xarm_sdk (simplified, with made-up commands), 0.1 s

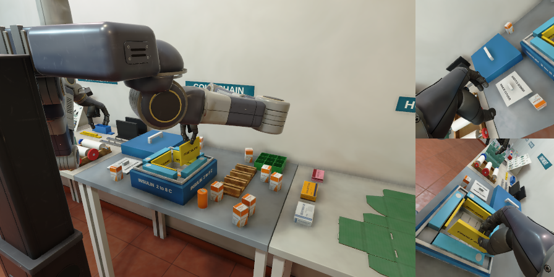R 482 -31 211, 0 1 -100, 7 100 1, 3, tips 15 37 124, 23 55 126, 6 55 124, -10 42 56, -22 42 51. L 383 390 252, 0 0 -100, -100 0 0, 48, tips 15 -15 124, 23 -78 125, 6 -78 125, -10 -40 66, -21 -39 60. Base. Camera -312 -538 589, 82 44 -36, 47 -88 0
right.set_servo_cartesian([481.8, -31.2, 211.4, 179.7, -0.1, 176.0])
right.set_gripper_position(26)
right.move_thumb(14.7, 36.9, 123.6)
right.move_index(22.7, 54.7, 125.5)
right.move_middle(5.8, 54.9, 124.3)
right.move_ring(-10.1, 42.4, 55.9)
right.move_little(-22.1, 42.3, 50.8)
left.set_servo_cartesian([382.9, 389.9, 251.7, -180.0, -0.2, -89.9])
left.set_gripper_position(427)
left.move_thumb(15.3, -15.0, 124.1)
left.move_index(23.5, -78.3, 125.5)
left.move_middle(6.2, -78.0, 125.3)
left.move_ring(-9.9, -39.9, 66.2)
left.move_little(-21.2, -38.9, 59.5)
base.move(0.0, 0.0, 0.0)

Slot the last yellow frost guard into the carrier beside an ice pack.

right.set_servo_cartesian([478.3, -27.9, 207.9, 179.7, -0.1, 178.0])
right.set_gripper_position(0)
right.move_thumb(16.9, 53.6, 116.8)
right.move_index(21.6, 44.5, 120.8)
right.move_middle(5.8, 47.4, 121.3)
right.move_ring(-10.6, 41.9, 56.5)
right.move_little(-21.7, 42.3, 50.7)
left.set_servo_cartesian([382.9, 389.8, 251.9, -179.9, -0.3, -89.9])
left.set_gripper_position(428)
left.move_thumb(15.2, -14.4, 124.3)
left.move_index(23.4, -78.5, 125.5)
left.move_middle(7.0, -78.3, 125.4)
left.move_ring(-9.9, -39.9, 66.7)
left.move_little(-20.5, -38.9, 59.5)
